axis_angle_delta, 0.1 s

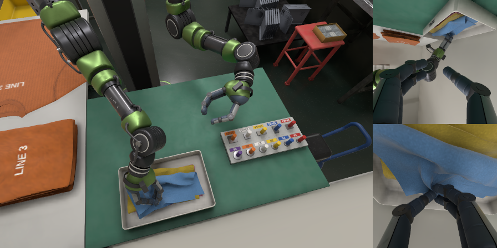R 777 3 45, 47 12 -88, -33 94 -5, 0, tips 0 -6 146, 12 6 148, -12 5 148. L 585 243 187, 38 -87 -31, 92 40 0, 28, tips 0 23 146, 12 -22 146, -12 -22 146. Base. Camera 861 95 707, -45 11 -89, 24 97 0

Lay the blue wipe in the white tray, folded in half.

right position: -0.4 0.0 1.9; thumb: 0.0 1.7 -0.9; index: 0.0 -1.5 -0.7; middle: 0.0 -1.4 -0.7
left position: 0.0 0.0 0.0; gripper: 2.9; thumb: 0.0 0.0 0.0; index: 0.0 0.0 0.0; middle: 0.0 0.0 0.0
base: 0.0 0.0 0.0
